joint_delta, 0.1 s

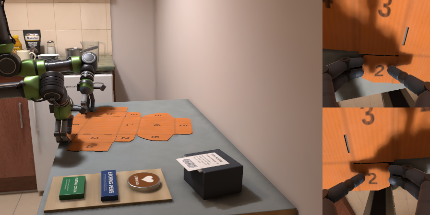R joints 3 -17 111 47 -87 98, 374 -137 5, 3 13 -99, -18 -97 -14, 42, tips 0 -29 129, 12 30 131, -12 30 131. L joints 7 -1 97 47 -106 81, 433 170 5, -2 -13 -99, -18 -97 13, 42, tips 0 29 130, 12 -30 131, -12 -30 131. Torso joints 658. Base. Camera 523 -1341 444, 15 95 -27, 99 -16 0

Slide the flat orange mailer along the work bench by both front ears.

R532511489509422432485t500500500i500494499m500494499 L497411587510553552485t500500500i500507498m500507498 B500500500
